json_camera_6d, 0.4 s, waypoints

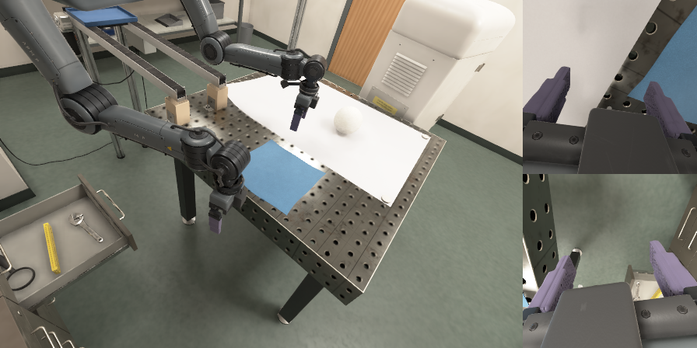R -100 112 691, -16 68 72, -41 62 -68, 94. L 144 -207 969, -16 68 72, -41 62 -67, 94. Base. Camera 1425, 16 -68 -72
{"right": {"position": [-0.100, 0.112, 0.691], "rotation": [0.900, 0.399, -0.177, -0.406, 0.615, -0.676], "gripper": 0.094}, "left": {"position": [0.144, -0.207, 0.969], "rotation": [0.900, 0.399, -0.178, -0.406, 0.616, -0.675], "gripper": 0.094}, "base": [0.000, 0.000, 0.000]}

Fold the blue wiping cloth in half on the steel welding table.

{"right": {"position": [-0.092, 0.102, 0.695], "rotation": [0.934, 0.339, -0.111, -0.318, 0.651, -0.690], "gripper": 0.089}, "left": {"position": [0.143, -0.202, 0.963], "rotation": [0.934, 0.338, -0.112, -0.318, 0.651, -0.689], "gripper": 0.089}, "base": [0.000, 0.000, 0.000]}
